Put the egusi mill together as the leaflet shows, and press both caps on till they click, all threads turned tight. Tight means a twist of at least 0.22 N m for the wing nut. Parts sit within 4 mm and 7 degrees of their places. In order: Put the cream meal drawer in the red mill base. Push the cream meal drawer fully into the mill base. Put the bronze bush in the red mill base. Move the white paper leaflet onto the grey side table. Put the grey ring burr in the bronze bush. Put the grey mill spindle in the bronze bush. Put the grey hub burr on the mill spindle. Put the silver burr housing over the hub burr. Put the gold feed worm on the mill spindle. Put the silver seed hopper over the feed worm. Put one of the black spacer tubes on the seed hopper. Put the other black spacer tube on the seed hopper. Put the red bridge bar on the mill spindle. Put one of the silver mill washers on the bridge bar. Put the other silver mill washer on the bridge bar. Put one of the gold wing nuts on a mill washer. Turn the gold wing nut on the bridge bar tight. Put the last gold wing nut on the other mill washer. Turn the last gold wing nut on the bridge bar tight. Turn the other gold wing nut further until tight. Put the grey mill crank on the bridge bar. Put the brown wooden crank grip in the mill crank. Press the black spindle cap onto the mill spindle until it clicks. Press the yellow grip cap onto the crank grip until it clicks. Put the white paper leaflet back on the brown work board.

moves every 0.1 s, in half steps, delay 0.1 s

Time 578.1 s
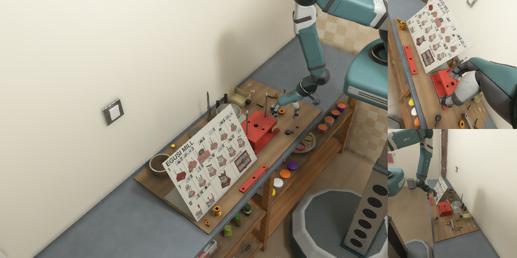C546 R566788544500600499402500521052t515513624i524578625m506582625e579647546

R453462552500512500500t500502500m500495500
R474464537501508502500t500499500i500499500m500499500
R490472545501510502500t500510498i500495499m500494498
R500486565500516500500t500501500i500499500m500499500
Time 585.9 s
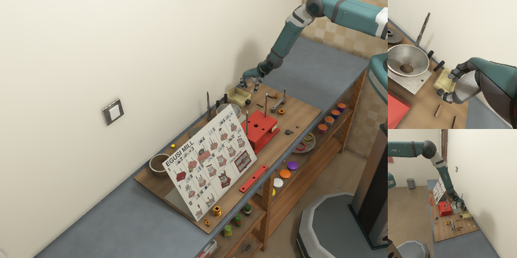C546 R537807604500600500423500563041t515519625i524575626m506575625e592677561

R500500500 B500500552
B500500544
B500500535
R499500502 B500500526
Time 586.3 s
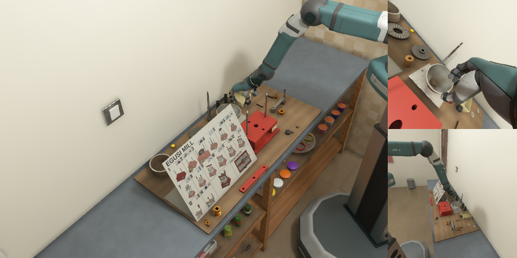C546 R524807582500600500414500550041t515519625i524575626m506575625e587677550

B500500518
R501500503
hold
hold
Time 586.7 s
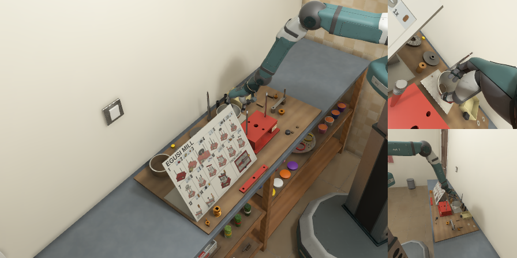C546 R522807577500600500412500548041t515519625i524575626m506575625e586677547

hold
hold
E495500
E475500
E444501
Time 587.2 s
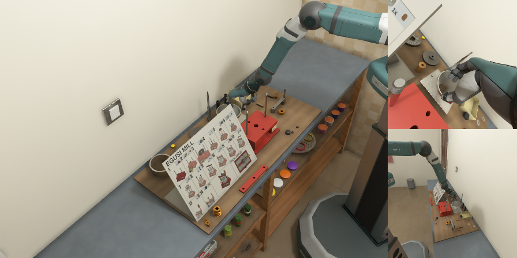C546 R522807577500600500412500548041t515519625i524575626m506575625e586677547

E409502
E381502
E365503
E366503
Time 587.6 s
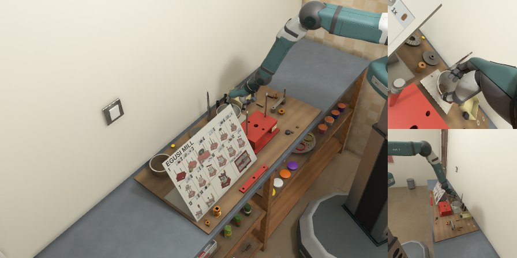C546 R522807577500600500412500548041t515519625i524575626m506575625e586677547

E381502
E412502
E448501
hold
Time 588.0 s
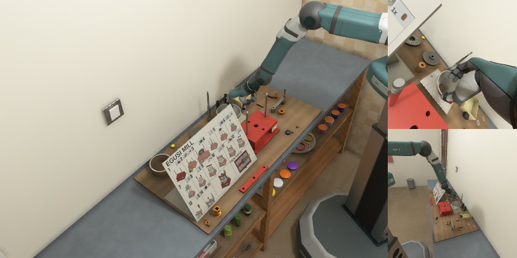C546 R522807577500600500412500548041t515519625i524575626m506575625e586677547

hold
hold
hold
hold
hold
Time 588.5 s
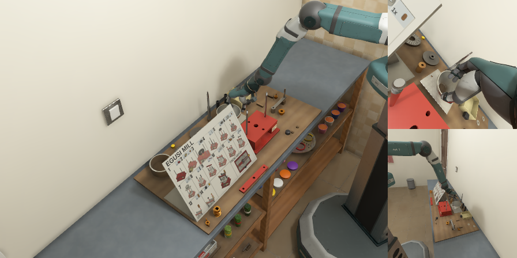C546 R522807577500600500412500548041t515519625i524575626m506575625e586677547

R509506525500504500500
R521514553500510500500
R535522581500516500500
R544528601500520500500
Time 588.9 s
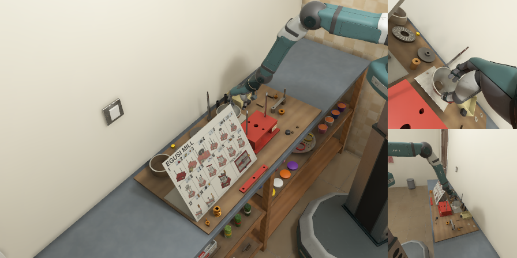C546 R526810587500600500416500554041t515519625i524575626m506575625e588680552

R548530615500522500500
R548532620500522500500
R547530614500520500500
R544526601500518500500
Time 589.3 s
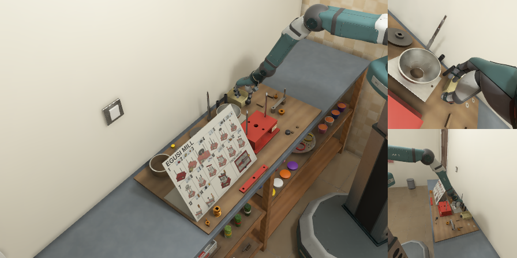C546 R535816611500600500425500566041t515519625i524575626m506575625e596690563

R535520577500514500500
R524514553502508499500
R514506529503504501500
R506502510
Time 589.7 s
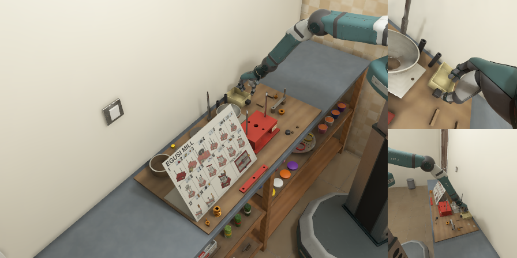C546 R540820623500600500430500571041t515519625i524575626m506575625e601697567

hold
R500500500
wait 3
R499524498
R499550498499500498500
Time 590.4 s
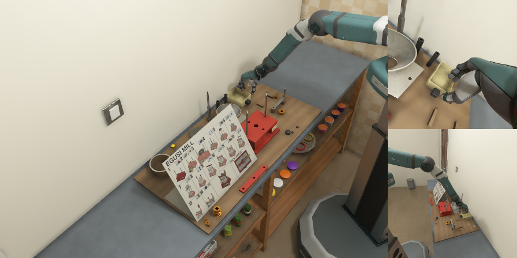C546 R541820623500600500430499572041t515519625i524575626m506575625e601699567

R501562497
R499558498
R499552498
R499544498
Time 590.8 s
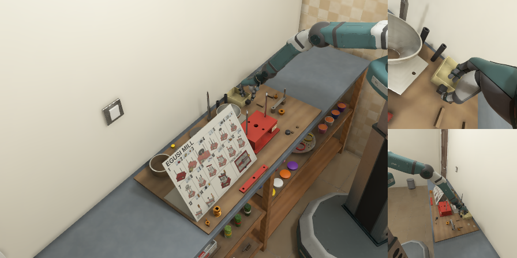C546 R540833623501600499430501571041t515519625i524575626m506575625e604714564

R502526499
hold
hold
hold
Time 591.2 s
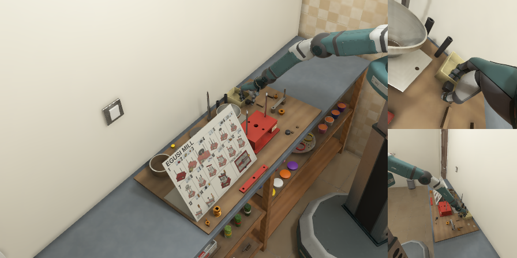C546 R541837623500600500430501571041t515519625i524575626m506575625e605719562

Rt500506500i500494500m500495500
hold
Ri500494500m500495500
Rt500505500i500494500m500495500
Rt500505500i500494500m500495500
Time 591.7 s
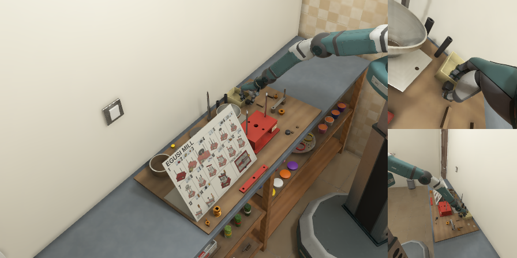C546 R541837623500600500430500571030t515525625i524569626m506570625e605719563

Ri500494500m500495500
Rt499500500m500495500
Rt500507498i500496499m500497499
Rt502521494i499491497m500493497
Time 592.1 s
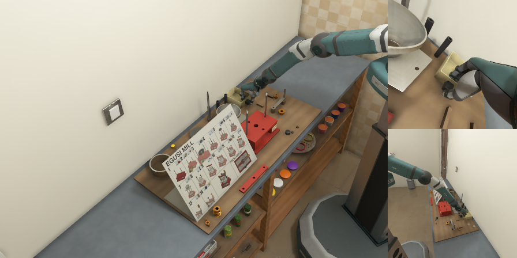C546 R541837623500600500430500571024t515526625i524564626m506565626e605719563

Rt503533488i498486495m500488494
Rt504534486i497484494m499486493
Rt504534486i497482493m499484493
hold
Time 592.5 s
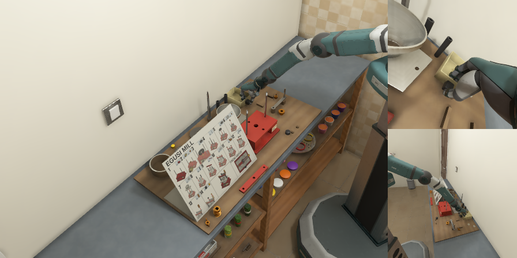C546 R541837623500600500430500571020t515529624i524564626m506565625e605719563

hold
hold
Rt505533486
hold
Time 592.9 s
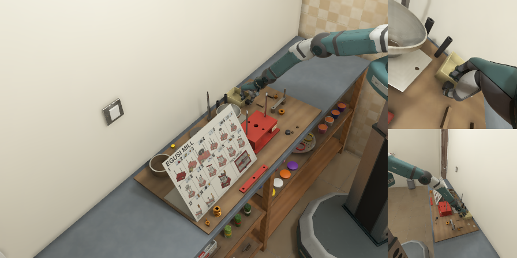C546 R541837623500600500430500571020t515529624i524563626m506565625e605719563

hold
hold
hold
hold
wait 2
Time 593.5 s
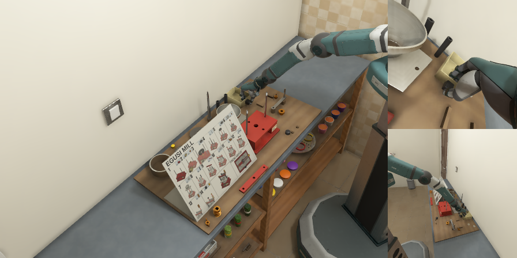C546 R541837623500600500430500571020t516529624i524563626m506565625e605719563

hold
R500480500
R503458501
R518436499500502500500
R542424492500504500500
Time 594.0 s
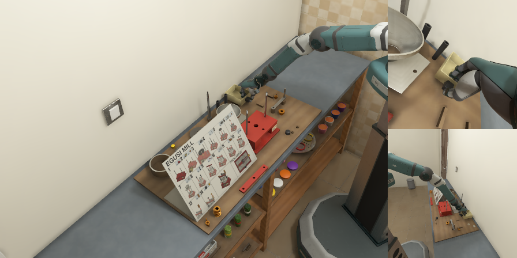C546 R542830623500600500430500572020t516529624i524564626m506565625e603707566

R574416488500508500500
R598416483500510500500
R610418483499512498500
R610418483499514498500
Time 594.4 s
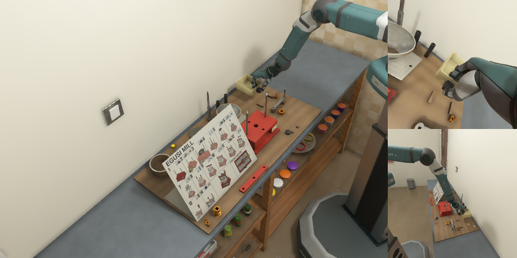C546 R560812619500600501435499576020t516529624i524564626m506565625e605679572

R612418482497516499500
R613418484499516498500
R614418485499516498500
R614418485499518498500
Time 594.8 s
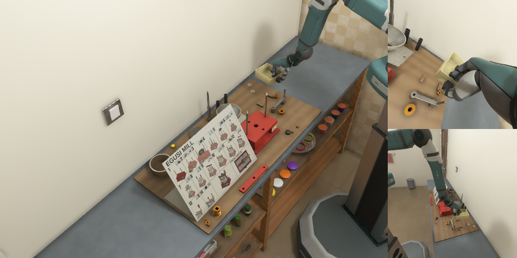C546 R583795616500600500445499583020t516529624i524564626m506565625e616657573

R613418484499520498500
R611420485499520498500
R605426486499520498500
R594432487499518498500
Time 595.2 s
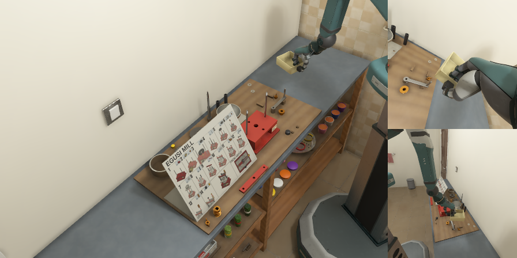C546 R605778612500600500457500590020t516529624i524564626m506565625e629639571

R573448490499514498500
R553466495499510498500
R530484499499506498500
hold
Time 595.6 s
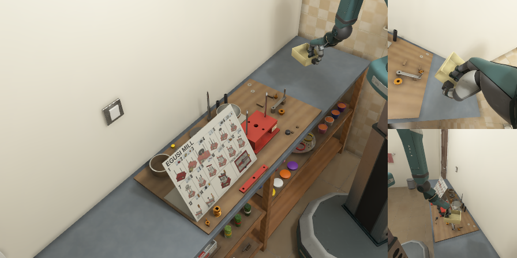C546 R616770610500600500464500593020t516529624i524564626m506565625e637631567

hold
hold
R500498500 B500500501
B500500509
B500500523
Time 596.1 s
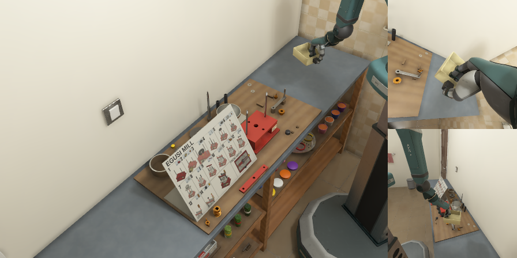C546 R616770610501600500463501593020t516529624i524564626m506565625e637631567

R499500498 B500500540
B500500554
R499500498 B500500565
B500500571
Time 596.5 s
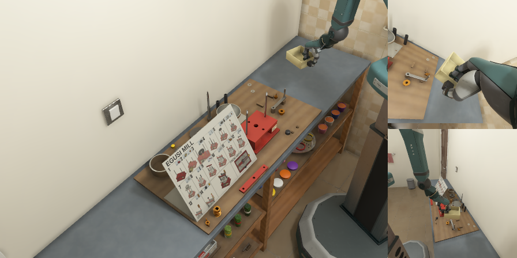C546 R605770602501600500452501588020t516529624i524564626m506565625e629631561

B500500571
B500500569
B500500562
B500500552
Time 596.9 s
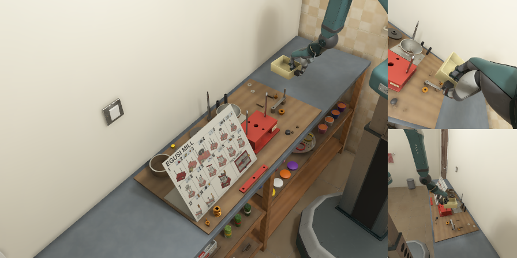C546 R587770586501600500435501576020t516529624i524564626m506565625e620631551

B500500538
B500500521
B503500507
R500500502 B514500500
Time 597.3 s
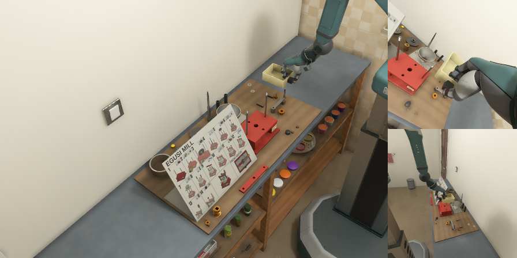C546 R581770577501600500428501570020t516529624i524564626m506565625e617631546

B529500499
B544500499
B553500500
B557500500
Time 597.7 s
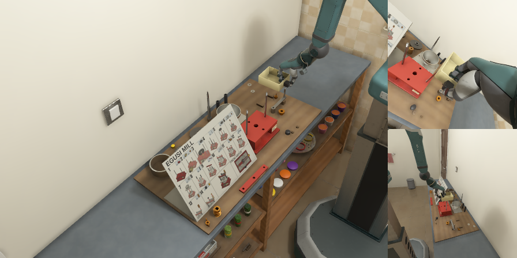C546 R572770568501600500428501570020t516529624i524564626m506565625e606631535

B554500501
B546500501
B532500501
B517500500
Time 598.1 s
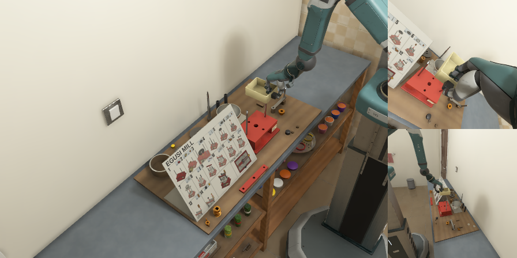C546 R557770551501600500428501570020t516529624i524564626m506565625e593631520

R504498504
hold
hold
hold
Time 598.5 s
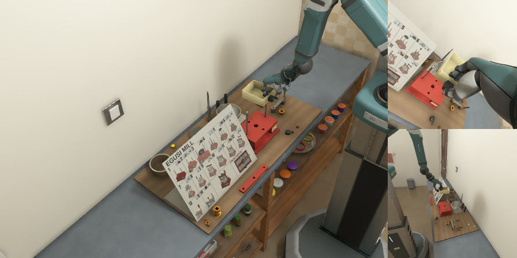C546 R556770550501600500428501570020t516529624i524564626m506565625e592631519

hold
hold
hold
R523506488500502500500
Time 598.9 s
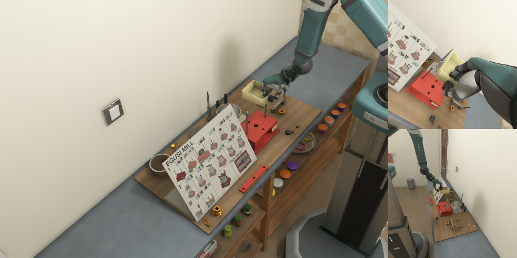C546 R556770550501600500428501570020t516529624i524564626m506565625e592631519

R544518472500504500500
R563538460500506500500
R572560455500506500500
R564588458500504500500
